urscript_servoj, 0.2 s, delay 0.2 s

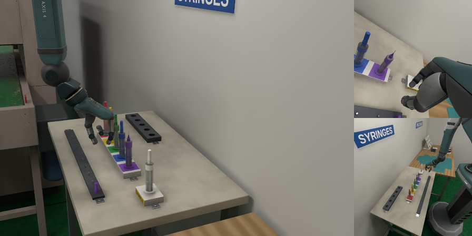R joints 40 36 142 -36 0, 371 -244 153, 1 0 -100, 76 -65 1, 13, tips 15 27 124, 15 67 126, 6 43 74. Torso joints 799. Base. Camera -145 -1120 597, 64 69 -34, 74 -67 3
servoj([0.7039, 0.6342, 2.4771, -0.6274, 0.0066])
rq_move(221)
set_thumb([0.015, 0.027, 0.124])
set_index([0.015, 0.067, 0.126])
set_middle([0.006, 0.043, 0.074])
set_torso([0.799])
set_base([0.000, 0.000, 0.0000])

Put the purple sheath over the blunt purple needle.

servoj([0.8389, 0.8667, 2.4168, -0.7888, 0.0022])
set_middle([0.006, 0.044, 0.074])
set_base([0.000, 0.000, -0.0002])
